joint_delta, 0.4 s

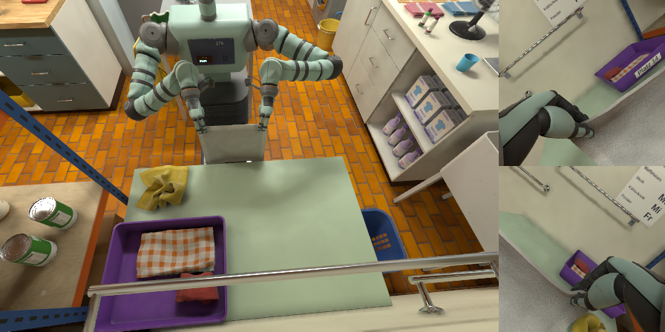R joints 63 29 -37 127 73 -137 120, 479 -38 1060, 28 17 -95, 96 0 28, 0, tips 10 34 105, 18 41 105, 3 43 106. L joints 59 69 -37 136 74 -97 105, 480 173 1059, 27 -17 -95, -96 0 -27, 0, tips 13 -35 106, 19 -44 106, 5 -43 107. Torso joints 241. Base. Camera 1023 79 1716, -50 5 -86, 8 100 1

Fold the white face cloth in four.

R498489520401420623365500t506531484i497480490m501488493 L515453484395480541421500t504466483i496523488m499512493 B500500500
